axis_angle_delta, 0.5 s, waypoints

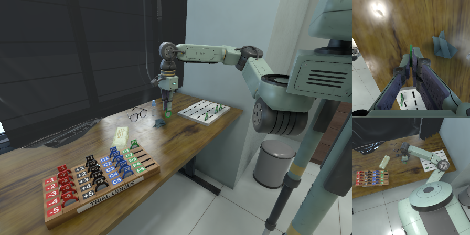R 663 -62 149, 0 0 -100, 96 -29 0, 3. Base. Camera 237 523 451, 49 -75 -44, -83 -55 2

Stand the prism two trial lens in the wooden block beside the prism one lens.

position: -1.2 19.3 -0.3; rotation: 0.26 0.09 -0.96 1.8; gripper: 0.0
base: 0.0 0.0 0.0
